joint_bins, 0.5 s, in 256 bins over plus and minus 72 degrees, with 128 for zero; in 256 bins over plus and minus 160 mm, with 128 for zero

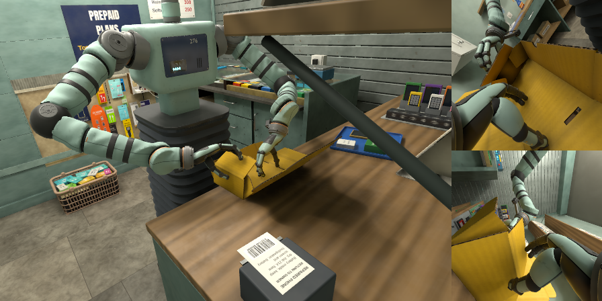R joints 34 59 -70 107 51 21 -39, 428 -101 940, 65 47 -59, 1 78 63, 56, tips 13 6 104, 18 77 105, 3 72 105. L joints 38 34 -51 95 82 -64 -23, 430 50 874, 18 -1 -98, -5 100 -1, 69, tips 12 2 104, 16 -81 105, 3 -78 105. Torso joints 337. Base. Camera 955 -521 1311, -72 55 -43, 63 78 -6

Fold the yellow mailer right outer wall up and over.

129 129 126 129 132 129 123 166 128 128 128 128 124 128 128 128 128 124 134 136 144 128 129 142 153 128 119 128 128 133 128 128 133 127 128 128 128 128
